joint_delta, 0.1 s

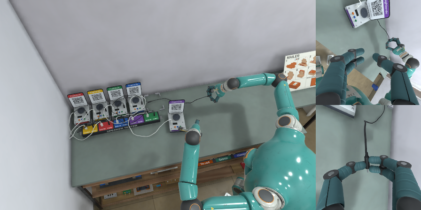R joints 67 88 -40 115 -109 71 -95, 549 -344 164, 52 -1 -85, 69 -59 43, 5, tips 0 -13 129, 12 8 130, -12 8 130. L joints 103 67 -58 110 -71 59 -12, 492 25 297, 18 -67 -72, 12 -71 69, 18, tips 0 18 145, 12 -17 147, -12 -17 147. Torso joints 436. Base. Camera 314 673 1388, 33 -50 -80, -84 -54 -1

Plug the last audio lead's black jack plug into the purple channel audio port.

R504493511557458494555495t500505498i500497499m500496498 L500500500500499500501500t500500500i500500500m500500501 B500500500
